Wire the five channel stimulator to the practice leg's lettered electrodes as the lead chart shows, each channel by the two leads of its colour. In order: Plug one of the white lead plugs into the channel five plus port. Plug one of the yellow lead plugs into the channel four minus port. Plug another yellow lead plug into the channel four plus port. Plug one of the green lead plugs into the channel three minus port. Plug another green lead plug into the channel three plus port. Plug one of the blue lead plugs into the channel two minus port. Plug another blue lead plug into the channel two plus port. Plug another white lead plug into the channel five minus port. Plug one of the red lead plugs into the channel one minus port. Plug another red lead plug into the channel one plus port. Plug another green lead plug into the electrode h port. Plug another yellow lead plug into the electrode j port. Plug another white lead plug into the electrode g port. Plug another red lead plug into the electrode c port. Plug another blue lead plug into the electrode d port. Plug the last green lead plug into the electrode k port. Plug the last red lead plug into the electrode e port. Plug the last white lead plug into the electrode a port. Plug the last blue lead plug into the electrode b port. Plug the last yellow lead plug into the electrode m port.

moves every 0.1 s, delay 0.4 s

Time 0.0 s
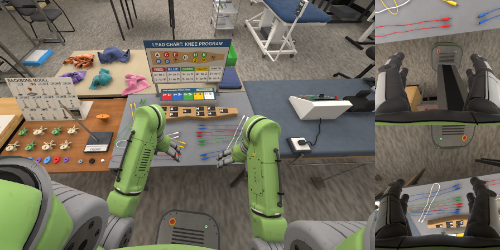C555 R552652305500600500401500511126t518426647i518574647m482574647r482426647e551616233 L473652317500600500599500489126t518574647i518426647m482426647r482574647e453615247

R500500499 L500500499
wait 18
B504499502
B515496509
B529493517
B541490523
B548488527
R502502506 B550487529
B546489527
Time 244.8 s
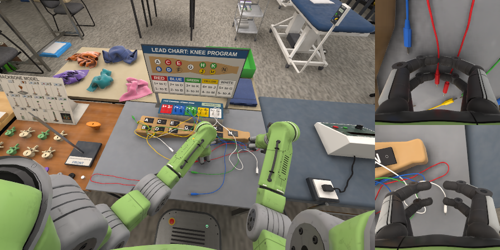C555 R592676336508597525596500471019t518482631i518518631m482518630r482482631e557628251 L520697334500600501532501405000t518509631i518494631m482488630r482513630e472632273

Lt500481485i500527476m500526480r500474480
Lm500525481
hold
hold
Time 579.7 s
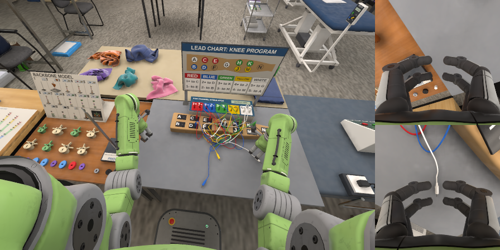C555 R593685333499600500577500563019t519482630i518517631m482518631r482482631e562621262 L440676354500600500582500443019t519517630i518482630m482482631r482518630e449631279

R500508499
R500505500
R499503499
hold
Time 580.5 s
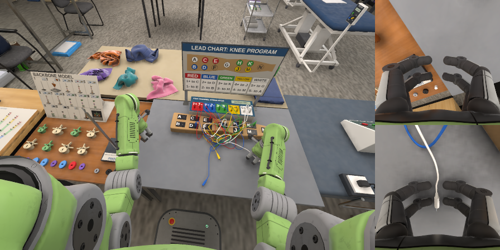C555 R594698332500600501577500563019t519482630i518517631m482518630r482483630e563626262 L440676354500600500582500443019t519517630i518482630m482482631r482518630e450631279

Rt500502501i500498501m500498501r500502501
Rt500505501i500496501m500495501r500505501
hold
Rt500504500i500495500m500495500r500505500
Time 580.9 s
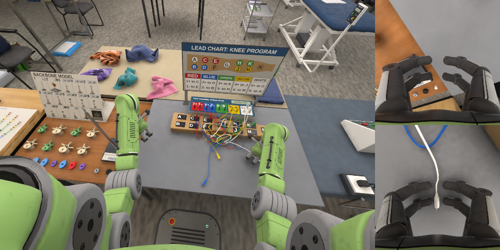C555 R594698332500600500577500563019t519483630i518517630m482517630r482482630e563626263 L440676354500600500582500443019t519517630i518482630m482482631r482518630e450631279

Rt500503500i500495500m500495500r500505500
Rt500503500i500495500m500495500r500505500
Rt500503500i500495500m500501500r500499500
Rt500503500i500495500m500501500r500499500
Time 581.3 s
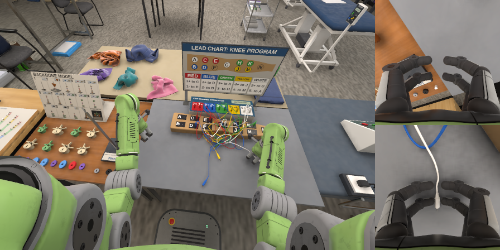C555 R594698333500600500577500563011t519487631i518514631m482513631r482486631e563626263 L440676354500600500582500443019t519517630i518482630m482482631r482518630e450631279

Rt500504500i500495500
Ri500495500
Rt500504500i500495500
Rt500499500i500499500
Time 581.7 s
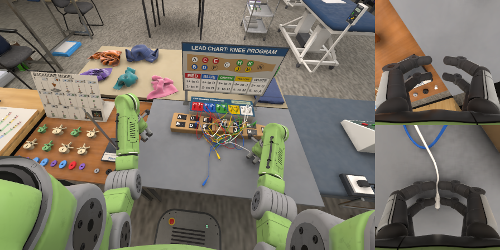C555 R594698333500600500577500563001t519491630i518508630m482512630r482488630e563626263 L440676354500600500582500443019t519517630i518482630m482482631r482518630e450631279

Rt500507495i500489493m500489494r500511494
Rt500514490i500479484m500478486r500521486
Rt500518486i500473477m500473479r500527479
Ri500475479r500526481
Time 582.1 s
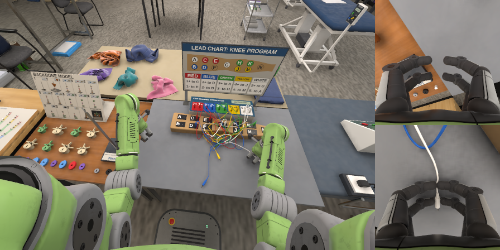C555 R594698333500600501577500563000t519493631i518506631m482513631r482487631e563626262 L440676354500600500582500443019t519517630i518482630m482482631r482518630e450631279

R499501498m500475481
hold
hold
R498490499501499501500
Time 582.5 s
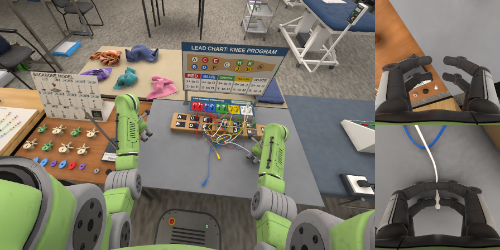C555 R594698332500600500577500563000t519495629i518503629m482510629r482490628e563626262 L440676354500600500582500443019t519517630i518482630m482482631r482518630e450631279

R494478499502499502500
R487467502505500504500
R480462504507500506500
R474458506509499508500
R469458509510498510500
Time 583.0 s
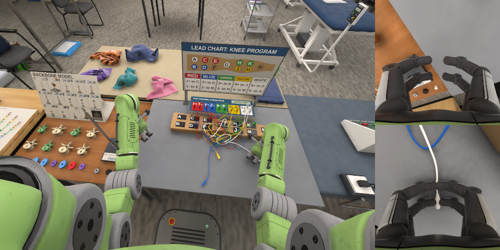C555 R593696332499600501577500564000t519494629i518504629m482510629r482490629e562625262 L440676354500600500582500443019t519517630i518482630m482482631r482518630e449631279

R464465515511495512500
R461472521511492512500
R459478526511491513500
R458482528512490514500
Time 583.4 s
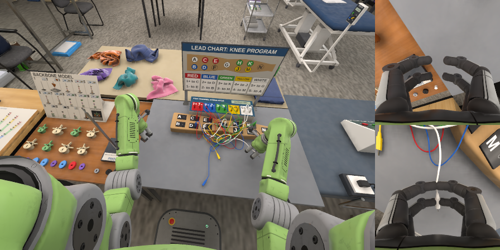C555 R584679335490599513576499565000t519494629i518504629m482510629r482490629e560621257 L440676354500600500582500443019t519517630i518482630m482482631r482518630e450631279

R457484529512490514500e500504510
R455486527513492514500
R453491523516499516500
R450496518519507519500
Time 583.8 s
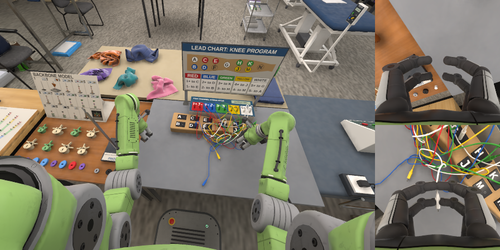C555 R567668345472592526569501572000t519494629i518504629m482510629r482490629e558618256 L440676354500600500582500443019t519517630i518482630m482482631r482518630e450631279

R448501513521513521500
R448503511522517522500
R454504508521517519500
R462503506519516515500
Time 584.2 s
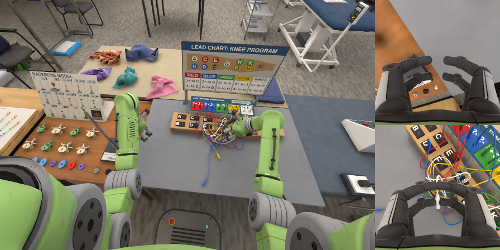C555 R547663356452578541564499577000t519494629i518504629m482510629r482490629e557620257 L440675354500600500582500443019t519517630i518482630m482482631r482518630e450630279

R471501504515513511500
R479501502512510509500
R489500500507506505500t500517487
Rm500474481
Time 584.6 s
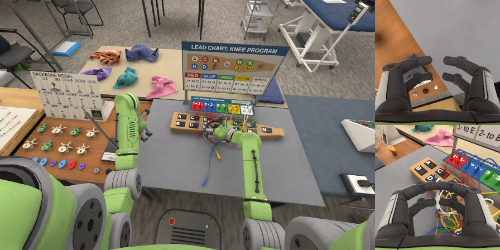C555 R527663362448548571580499560000t519494629i518504629m482510629r482490629e552629243 L440675354500600500582500443019t519517630i518482630m482482631r482518630e450630279

hold
R500500499501500501500t499517487i500474479
hold
Ri500474478
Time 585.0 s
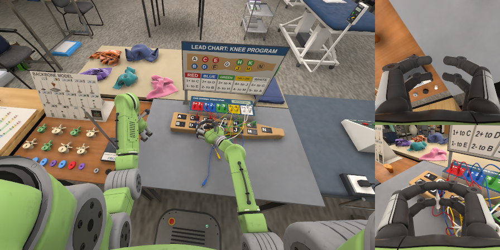C555 R520663363453533582587500550000t519494629i518504629m482510629r482490629e552632235 L440675354500600500582500443019t519517630i518482630m482482631r482518630e450630279

hold
hold
R496500501501503500500
R491500503503506501500
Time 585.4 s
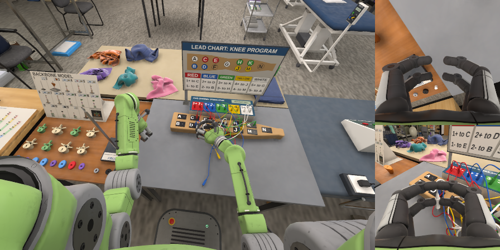C555 R520663363453531582587500550000t519494630i518504630m482510629r482490629e552633235 L440675354500600500582500443019t519517630i518482630m482482631r482518630e450630279

R487500504505509501500
R485500506507511502500
R483500506508512502500
R482500506508512503500t500518486
R482498505507511503500
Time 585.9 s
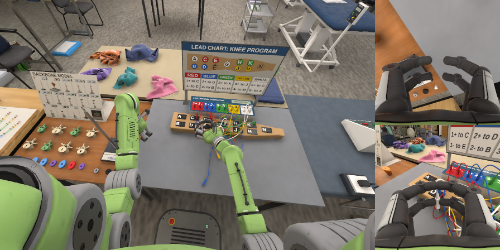C555 R518663364456530585589500546000t519494630i518504630m482510629r482490629e552633235 L440675354500600500582500443019t519517630i518482630m482482631r482518630e450630279

R483498505507510502500e490475524
R487499504506509501500e490489519
R490500503504507501500e491497514
R494500501502504501500
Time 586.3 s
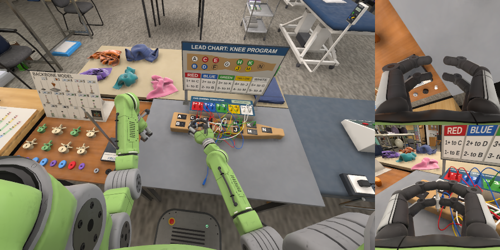C555 R512663368470520593595499530000t519494630i518504630m482510629r482490629e551628238 L440675354500600500582500443019t519517630i518482630m482482631r482518630e450630279

hold
hold
hold
hold
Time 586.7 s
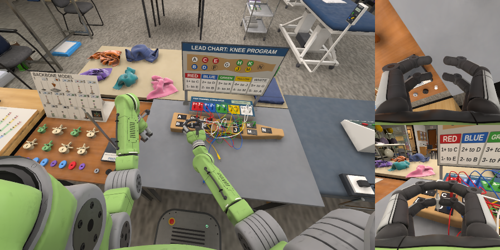C555 R506663370482511598598500518000t519494630i518504630m482510629r482490629e547622246 L441676354500600500582500443019t519517630i518482630m482482631r482518630e450631279

hold
R499500500
R497500500
R495499501
R494499501
R494499501
